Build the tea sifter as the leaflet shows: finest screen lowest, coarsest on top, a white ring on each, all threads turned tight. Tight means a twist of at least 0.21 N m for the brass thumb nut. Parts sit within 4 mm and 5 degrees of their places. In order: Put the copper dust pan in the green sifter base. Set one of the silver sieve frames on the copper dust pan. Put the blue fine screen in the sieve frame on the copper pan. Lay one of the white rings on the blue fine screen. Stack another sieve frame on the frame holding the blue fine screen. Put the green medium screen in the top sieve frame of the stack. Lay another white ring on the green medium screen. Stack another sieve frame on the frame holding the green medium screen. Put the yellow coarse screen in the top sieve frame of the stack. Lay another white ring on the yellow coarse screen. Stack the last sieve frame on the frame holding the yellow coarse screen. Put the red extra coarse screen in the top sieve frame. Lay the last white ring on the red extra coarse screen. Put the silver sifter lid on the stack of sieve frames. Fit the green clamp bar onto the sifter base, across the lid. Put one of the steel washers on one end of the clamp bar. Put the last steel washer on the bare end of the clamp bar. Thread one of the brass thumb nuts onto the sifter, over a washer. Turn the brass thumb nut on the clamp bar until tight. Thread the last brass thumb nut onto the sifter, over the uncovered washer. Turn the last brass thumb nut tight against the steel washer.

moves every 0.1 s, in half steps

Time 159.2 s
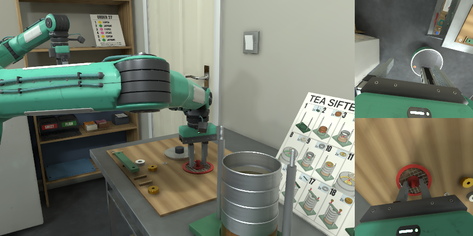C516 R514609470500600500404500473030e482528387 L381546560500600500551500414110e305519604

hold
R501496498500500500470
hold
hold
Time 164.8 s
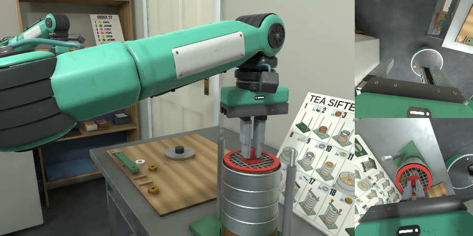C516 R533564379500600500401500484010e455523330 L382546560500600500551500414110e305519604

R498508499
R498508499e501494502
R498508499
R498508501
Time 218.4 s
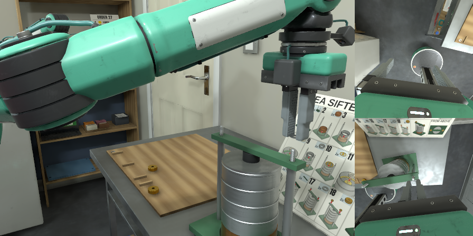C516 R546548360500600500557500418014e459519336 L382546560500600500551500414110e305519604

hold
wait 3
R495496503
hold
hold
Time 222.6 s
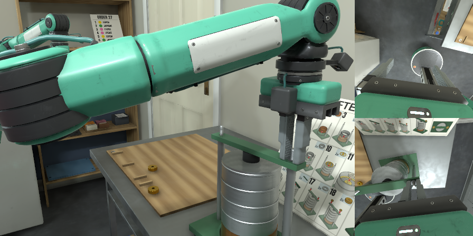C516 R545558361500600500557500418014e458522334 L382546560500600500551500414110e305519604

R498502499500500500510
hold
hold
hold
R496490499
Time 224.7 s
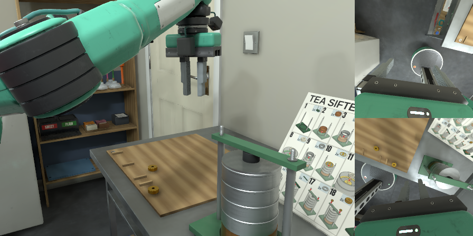C516 R507541413501600499589499454024e461515339 L381546560500600500551500414110e305519604

R438540584501476502500
R436544583502476501500e521494533
R436544581502476501500e523492536
R437542579500478500500e526490545
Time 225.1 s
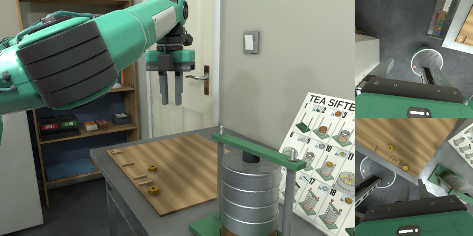C516 R494550431500600500596500471024e465514345 L382546560500600500551500414110e305519604

R438544582500476500500
R438544582502476501500
R438544582502476501500
R439544580500478500500
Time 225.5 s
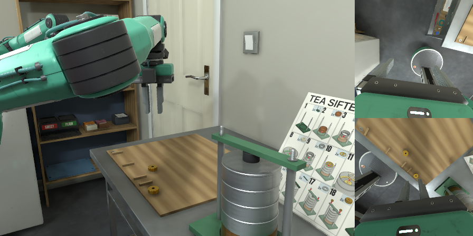C516 R481559449500600500599500488024e471513357 L382546560500600500551500414110e305519604

R437542579500478500500e530494576
R439542580502476501500e527496579
R437542579502476501500e524498587
R439544580502476501500
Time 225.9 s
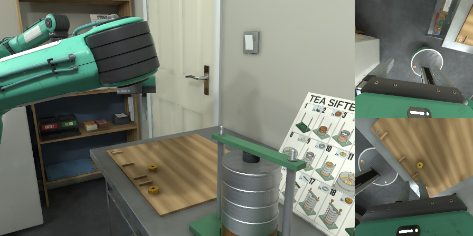C516 R468569466500600499600500505024e478512374 L381546560500600500551500414110e305519604

R439542580502476501500
R439542580500478500500
R439542580500478500500
R439544580502476501500
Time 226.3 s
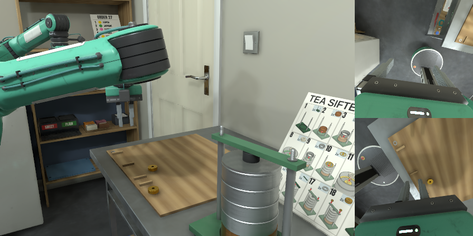C516 R455578484500600499598500522024e481515396 L381546560500600500551500414110e305519604

R437544579502476501500e499514602
R439542578502476501500
R440540574500478500500
R450542564500480500500
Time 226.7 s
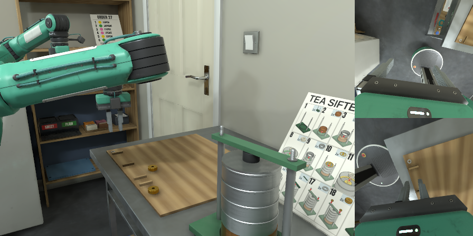C516 R443588501500600499592500539024e480518418 L381546560500600500551500414110e305519604

R460546549502484501500
R476544531502490501500
R488536511
R496522501
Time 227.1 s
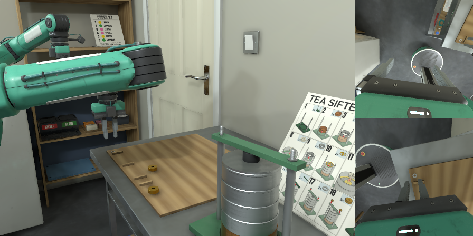C516 R437597509500600499589501546024e478524428 L381546560500600500551500414110e305519604

R499508498
hold
hold
hold
hold
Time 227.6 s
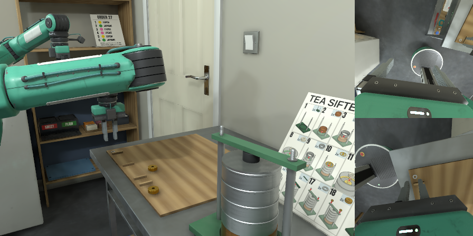C516 R437598509500600500589500546024e478525428 L381546560500600500551500414110e305519604

R502500494
hold
hold
hold
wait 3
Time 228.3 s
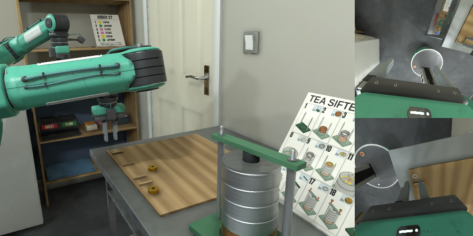C516 R437599508500600500589500546024e478525428 L381546560500600500551500414110e305519604

R501514498
R502530499
R503540497
R503540497
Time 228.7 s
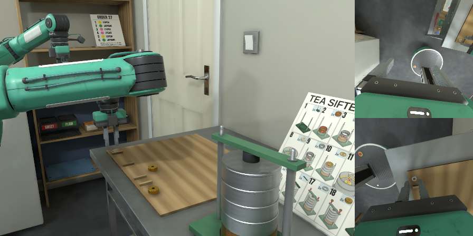C516 R437605508500600499589501546024e479528428 L381546560500600500551500414110e305519604

R502532499
R501522498
R499510498
hold
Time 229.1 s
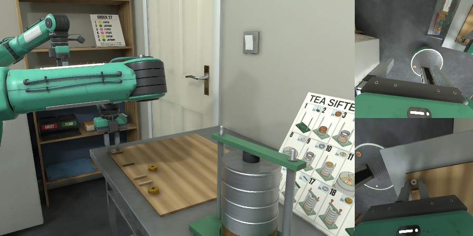C516 R438610508500600500589500546024e479531429 L381546560500600500551500414110e305519604

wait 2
R501500498
R501504498
R499504498
R499504498
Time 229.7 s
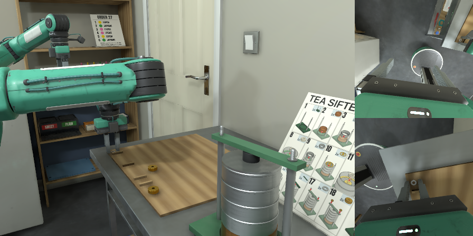C516 R438610508500600500589500546024e479532429 L381546560500600500551500414110e305519604

R499504498
R499504498
R499506498
R501498498
hold
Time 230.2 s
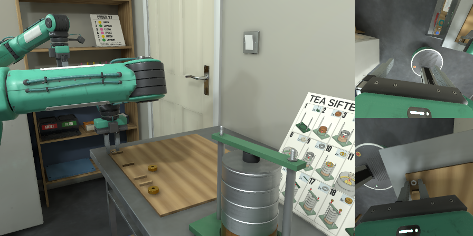C516 R438611508500600499589501546024e479532429 L381546560500600500551500414110e305519604

hold
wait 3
R499500498
R499500498502500499476
hold
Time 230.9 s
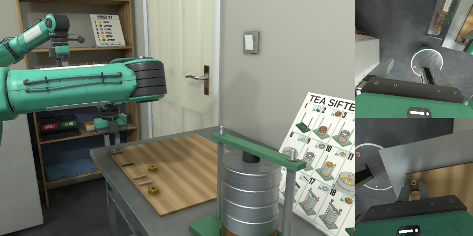C516 R438611508500600500589500546020e479532429 L381546560500600500551500414110e305519604

R499500498500500500500
hold
hold
hold
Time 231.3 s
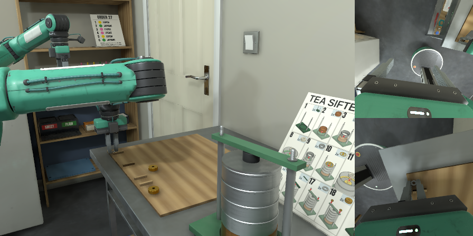C516 R438611508500600500589500546014e479532429 L381546560500600500551500414110e305519604

R499478498
R499452496
R506424487
R516410475500504500500
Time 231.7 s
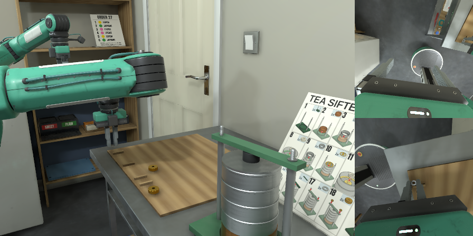C516 R438602508500600500589500546014e479527427 L381546560500600500551500414110e305519604

R533416453500516500500
R547436433500528500500
R558450419500532500500e513474402
R563456414500532500500e507478398
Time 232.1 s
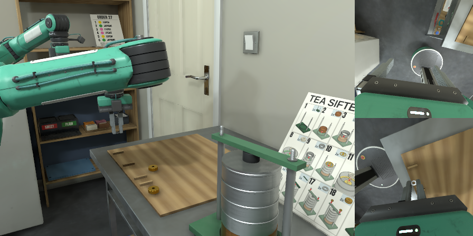C516 R447587495500600501595500530014e481519410 L381546560500600500551500414110e305519604

R561460416500530500500e501480398
R558460417498530499500e497482399
R561460416498530499500e492488402
R563460414500530500500e486492400
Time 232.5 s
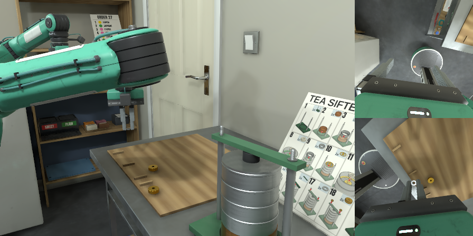C516 R460579478500600500600500508014e481516387 L381546560500600500551500414110e305519604

R563460414500530500500
R561458416500530500500
R559458415498530499500
R561460416498530499500
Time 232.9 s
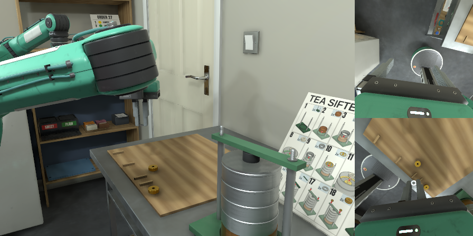C516 R473570460500600500599500486014e476515367 L381546560500600500551500414110e305519604

R560460418500530500500e471498429
R560460418500530500500e470500433
R560458418500530500500e470502439
R561460416500532500500e470506445
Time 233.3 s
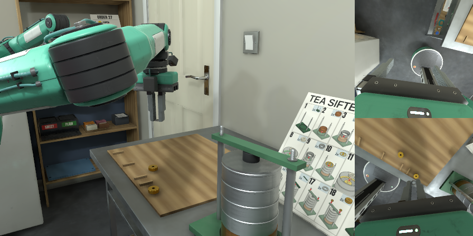C516 R486562442500600501593500464014e469516351 L381546560500600500551500414110e305519604

R561458416498532499500e471504450
R559460415498530499500
R559458415500530500500
R558460417500530500500
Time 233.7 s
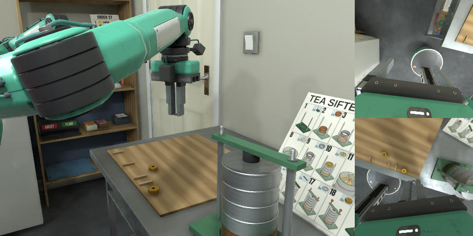C516 R499554424500600501583501444014e463517341 L381546560500600500551500414110e305519604

R560458418498530499500
R560460418499530498500
R558464419499530498500e486496483
R552472424500528500500
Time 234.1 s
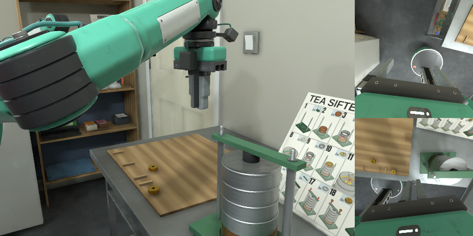C516 R512546407500600500568500427014e459518336 L382546560500600500551500414110e305519604

R547482435500524500500
R536496448498518499500
R521508471498510499500
R507514490
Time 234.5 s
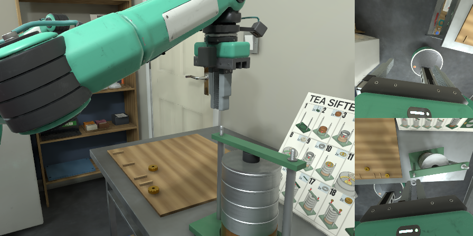C516 R521544395500600500557500418014e458519334 L382546560500600500551500414110e305519604

R501514498
R498512499501500498500
hold
hold
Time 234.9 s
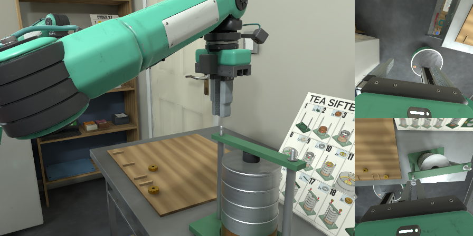C516 R521547395500600500557500418014e457520333 L382546560500600500551500414110e305519604

R498498501
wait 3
R496498501
hold
R496498501
hold
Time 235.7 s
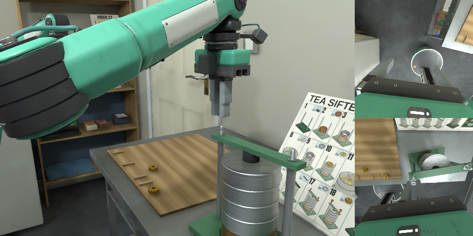C516 R521547395500600500557500418014e457520333 L382546560500600500551500414110e305519604

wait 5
R499508502
R499516502
R499520502
R499516502
